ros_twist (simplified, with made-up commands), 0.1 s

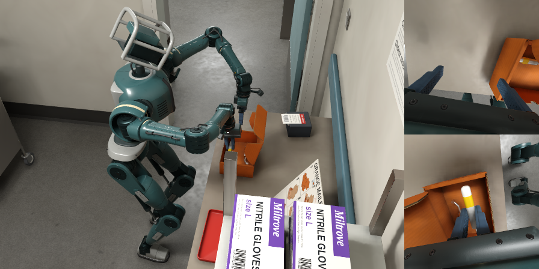R 426 -37 126, 11 -1 -99, -99 -2 -11, 15. L 446 226 97, 0 -10 -99, 2 -99 10, 110. Base. Camera 606 -1357 1410, -17 72 -67, 98 20 -3

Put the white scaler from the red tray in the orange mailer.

right_twist: {linear: {x: 0.054, y: 0.113, z: -0.166}, angular: {x: 0.00, y: 0.00, z: 0.00}}
right_gripper: {position: 0.010}
left_twist: {linear: {x: 0.000, y: 0.000, z: 0.000}, angular: {x: 0.00, y: 0.00, z: 0.00}}
left_gripper: {position: 0.110}
cmd_vel: {linear: {x: 0.000, y: 0.000}, angular: {z: 0.00}}
